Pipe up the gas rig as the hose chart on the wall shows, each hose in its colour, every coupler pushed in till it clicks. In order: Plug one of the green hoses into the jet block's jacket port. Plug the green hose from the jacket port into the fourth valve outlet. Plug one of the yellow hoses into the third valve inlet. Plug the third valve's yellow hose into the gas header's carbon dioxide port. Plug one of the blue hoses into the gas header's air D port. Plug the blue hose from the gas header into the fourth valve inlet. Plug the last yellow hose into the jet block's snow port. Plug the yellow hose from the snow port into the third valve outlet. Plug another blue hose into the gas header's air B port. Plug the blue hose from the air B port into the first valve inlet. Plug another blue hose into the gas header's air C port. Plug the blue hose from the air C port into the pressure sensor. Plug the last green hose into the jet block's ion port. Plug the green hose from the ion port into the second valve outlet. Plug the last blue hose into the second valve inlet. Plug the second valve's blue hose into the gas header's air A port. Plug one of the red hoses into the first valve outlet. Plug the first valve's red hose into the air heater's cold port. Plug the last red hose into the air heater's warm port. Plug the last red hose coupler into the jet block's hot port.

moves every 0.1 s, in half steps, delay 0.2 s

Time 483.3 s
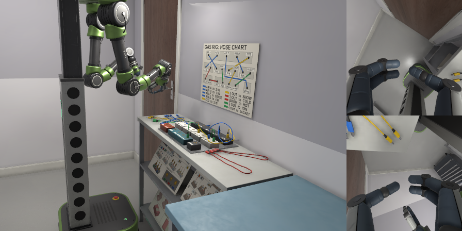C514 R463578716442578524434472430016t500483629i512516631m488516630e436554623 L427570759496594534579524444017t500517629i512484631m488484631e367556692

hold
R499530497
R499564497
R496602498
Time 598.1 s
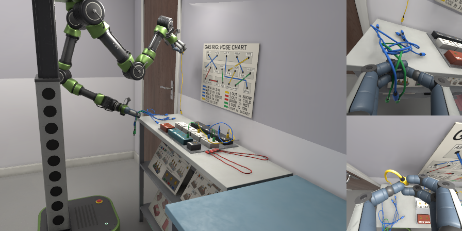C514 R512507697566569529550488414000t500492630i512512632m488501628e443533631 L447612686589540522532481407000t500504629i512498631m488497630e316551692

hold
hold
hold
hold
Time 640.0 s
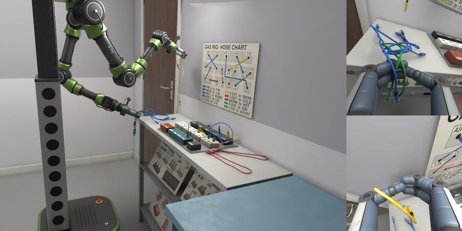C514 R518514702581553525525507403000t500496629i512503630m488502631e431543626 L447612686589540522532481407000t500504629i512498631m488497630e316551692

hold
hold
hold
hold
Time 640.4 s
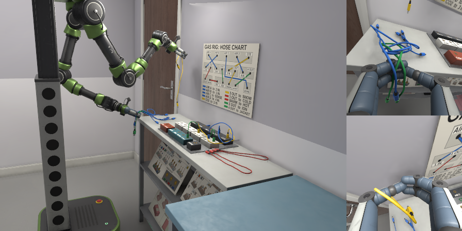C514 R518514702581553525525507403000t500496629i512503630m488502631e431543626 L447612686589540522532481407000t500504629i512498631m488497630e316551692

hold
hold
hold
hold
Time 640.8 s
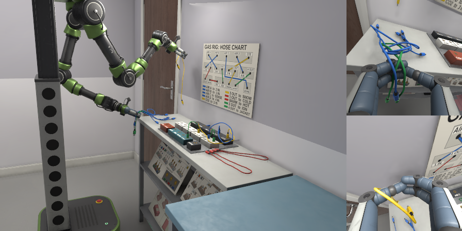C514 R518514702581553525525507403000t500496629i512503630m488502631e431543626 L447612686589540522532481407000t500504629i512498631m488497630e316551692

hold
hold
hold
hold
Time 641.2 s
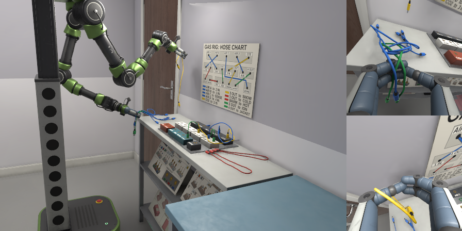C514 R518514702581553525525507403000t500496629i512503630m488502631e431543626 L447612686589540522532481407000t500504629i512498631m488497630e316551692

hold
hold
hold
hold
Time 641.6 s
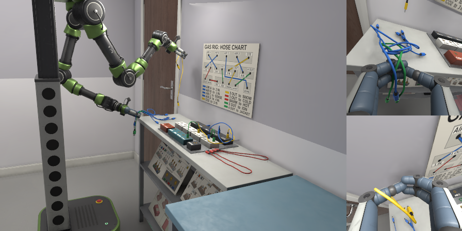C514 R518514702581553525525507403000t500496629i512503630m488502631e431543626 L447612686589540522532481407000t500504629i512498631m488497630e316551692

hold
hold
hold
hold
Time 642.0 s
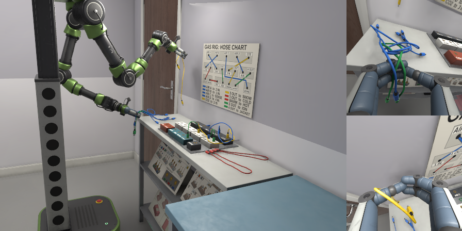C514 R518514702581553525525507403000t500496629i512503630m488502631e431543626 L447612686589540522532481407000t500504629i512498631m488497630e316551692

hold
hold
hold
hold
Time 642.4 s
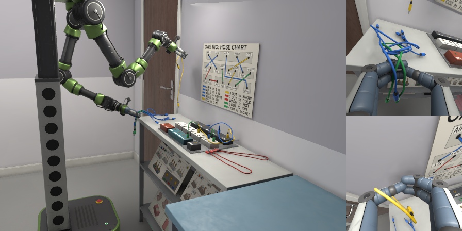C514 R518514702581553525525507403000t500496629i512503630m488502631e431543626 L447612686589540522532481407000t500504629i512498631m488497630e316551692

hold
hold
hold
hold
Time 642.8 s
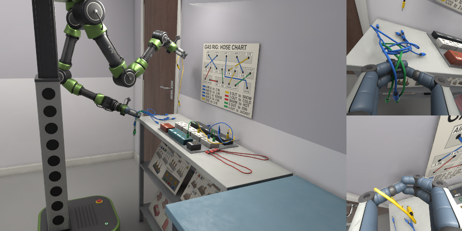C514 R518514702581553525525507403000t500496629i512503630m488502631e431543626 L447612686589540522532481407000t500504629i512498631m488497630e316551692

hold
hold
hold
hold
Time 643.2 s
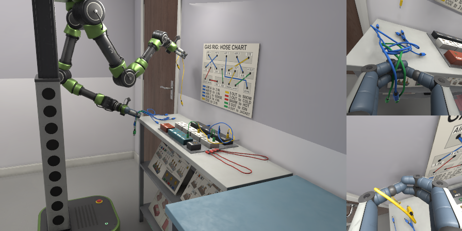C514 R518514702581553525525507403000t500496629i512503630m488502631e431543626 L447612686589540522532481407000t500504629i512498631m488497630e316551692

hold
hold
hold
hold
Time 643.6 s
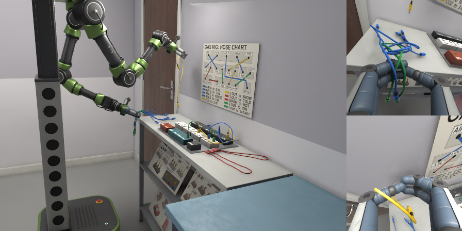C514 R518514702581553525525507403000t500496629i512503630m488502631e431543626 L447612686589540522532481407000t500504629i512498631m488497630e316551692

hold
hold
hold
hold
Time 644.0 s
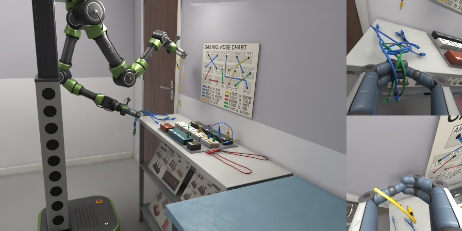C514 R518514702581553525525507403000t500496629i512503630m488502631e431543626 L447612686589540522532481407000t500504629i512498631m488497630e316551692

hold
hold
hold
hold
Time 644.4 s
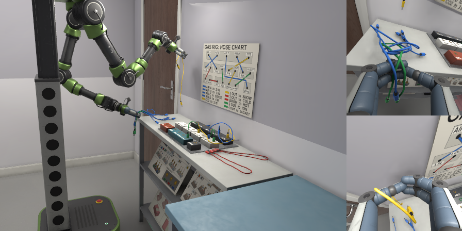C514 R518514702581553525525507403000t500496629i512503630m488502631e431543626 L447612686589540522532481407000t500504629i512498631m488497630e316551692

hold
hold
hold
hold
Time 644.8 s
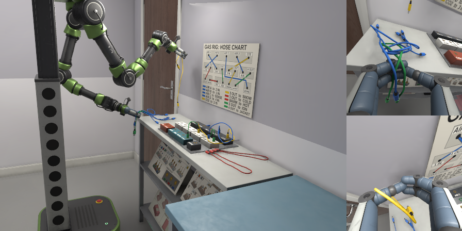C514 R518514702581553525525507403000t500496629i512503630m488502631e431543626 L447612686589540522532481407000t500504629i512498631m488497630e316551692

hold
hold
hold
hold
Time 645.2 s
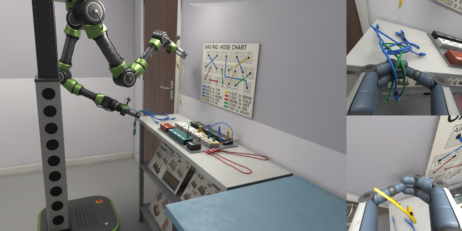C514 R518514702581553525525507403000t500496629i512503630m488502631e431543626 L447612686589540522532481407000t500504629i512498631m488497630e316551692

hold
hold
R499514497
R499530497
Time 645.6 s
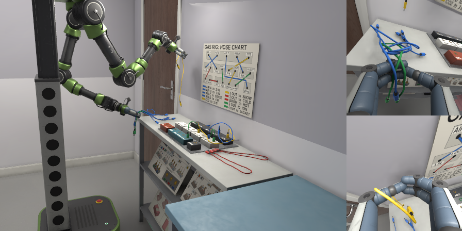C514 R518514702581553525525507403000t500496629i512503630m488502631e431543626 L447612686589540522532481407000t500504629i512498631m488497630e316551692

R498552495
R499564493
R499574488500498500500
R500576487
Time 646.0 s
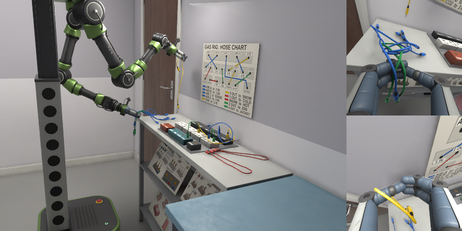C514 R518520702581553525525507403000t500496629i512503630m488502631e429544624 L447612686589540522532481407000t500504629i512498631m488497630e316551692

R501576480
R501574476500496500500
R503572468
R504568462500494500500
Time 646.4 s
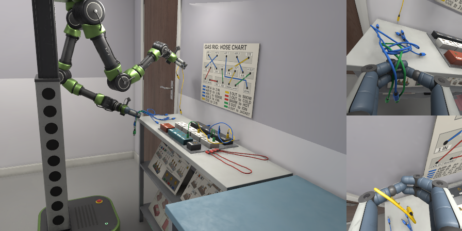C514 R518532700581553525526507404000t500496629i512503630m488502631e425548619 L447612686589540522532481407000t500504629i512498631m488497630e316551692

R504562453500494500500
R505558446500492500500
R506554440
R507552438500494500500
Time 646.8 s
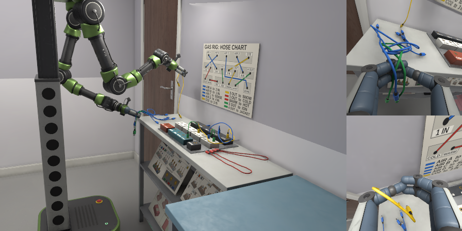C514 R519543694580553528529507404000t500496629i512503630m488502631e420551612 L447612686589540522532481407000t500504629i512498631m488497630e316551692

R505550437500494500500
R504548439500494500500
R504550439
R505550437500496500500
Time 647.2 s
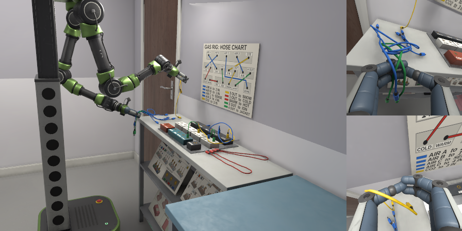C514 R521552684579553531532507406000t500496629i512503630m488502631e416554605 L447612686589540522532481407000t500504629i512498631m488497630e316551692

R505550437
R505550437500496500500
R504550439
R504550439
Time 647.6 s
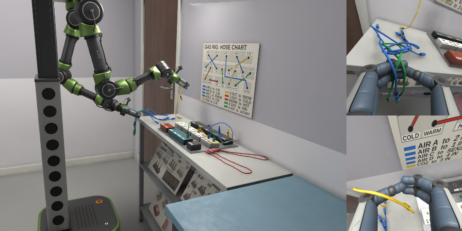C514 R522562673578553533535507406000t500496629i512503630m488502631e411556599 L447612686589540522532481407000t500504629i512498631m488497630e316551692

R504550439500498500500
R502550438
R502550438500498500500
R502550438500498500500
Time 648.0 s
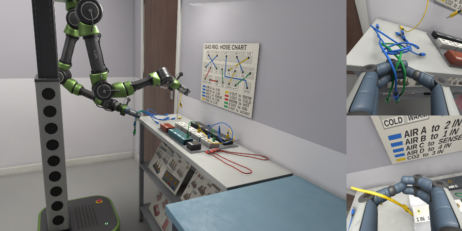C514 R522569664577554534536507407000t500496629i512503630m488502631e408556596 L447612686589540522532481407000t500504629i512498631m488497630e316551692

R504550439
R503548441500498500500
R504540448
R500532460
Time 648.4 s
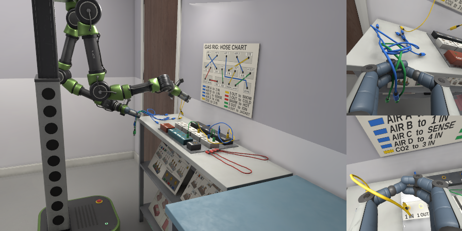C514 R523577654577553535537507407000t500496629i512503630m488502631e405557594 L447612686589540522532481407000t500504629i512498631m488497630e316551692

R499518475
R499508488
hold
R498500499
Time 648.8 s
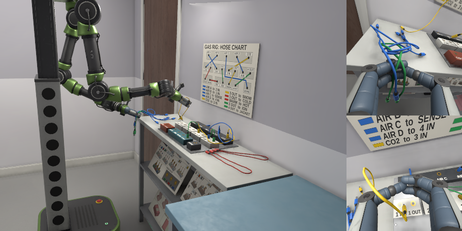C514 R524583648577553536538507408000t500496629i512503630m488502631e404557593 L447612686589540522532481407000t500504629i512498631m488497630e316551692

hold
hold
hold
hold
